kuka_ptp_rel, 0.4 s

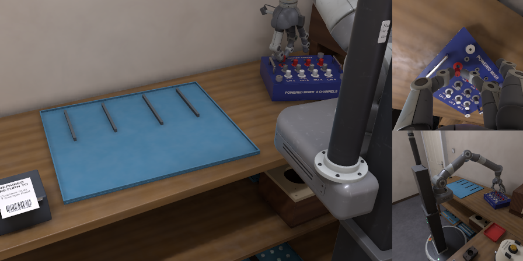R joints -7 57 -36 74 15 67 12, 718 -171 911, 2 -4 -100, 46 -89 5, 10, tips 0 -18 176, 30 94 176, 0 15 178, -30 95 176. Torso joints 787. Base. Camera -567 599 1549, 79 -28 -55, -33 -94 0

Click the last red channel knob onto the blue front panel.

PTP_REL {A1 0.43, A2 1.18, A3 0.39, A4 -0.73, A5 0.52, A6 -0.60, A7 0.19}
GRIP(0.0)
